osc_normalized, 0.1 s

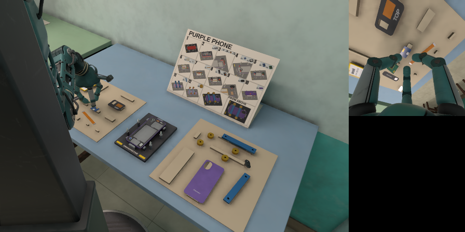R 426 0 57, 0 0 -100, -79 62 0, 27, tips 0 -22 153, 19 11 152, -19 11 152. Base. Camera -377 -244 719, 73 -10 -68, -8 -100 6

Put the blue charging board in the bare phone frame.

[-0.001, -0.004, -0.035, -0.013, -0.009, 0.001, 0.63, 0.000, 0.000, 0.000, 0.000, 0.000, 0.000, 0.000, 0.000, 0.000, 0.000, 0.000, 0.000]
